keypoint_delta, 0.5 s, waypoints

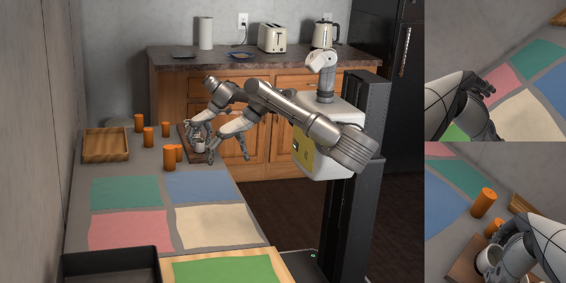R -34 780 1899, 0 100 0, -98 0 -22, 41, tips 14 20 134, 26 76 136, 8 79 135, -11 47 60. L 66 630 1414, 0 100 0, 98 0 22, 104, tips 9 10 133, 25 -112 135, 7 -113 135, -11 -113 131. Base. Camera 853, 1 38 93, 100 -3 0

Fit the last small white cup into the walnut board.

R500513499486499498515499504t498515498i499492498m500493498r500500500 L500500500 B500500500
